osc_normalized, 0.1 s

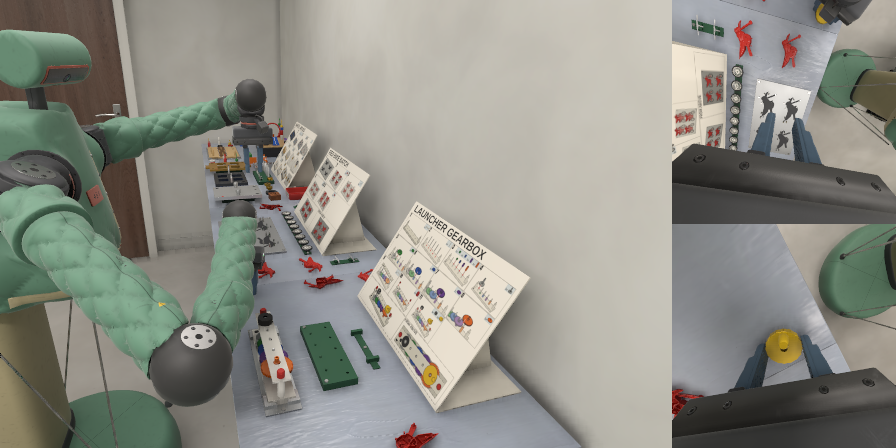R 507 -170 14, 0 0 -100, -95 31 0, 46. L 568 53 291, 0 0 -100, -100 -3 0, 25. Base. Camera 449 -1209 613, 27 89 -37, 96 -28 3

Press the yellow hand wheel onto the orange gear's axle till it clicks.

[0.003, -0.019, 0.066, 0.000, 0.000, 0.000, 0.34, 0.002, 0.000, -0.001, 0.000, 0.000, 0.000, 0.55, 0.000, 0.000, 0.000]
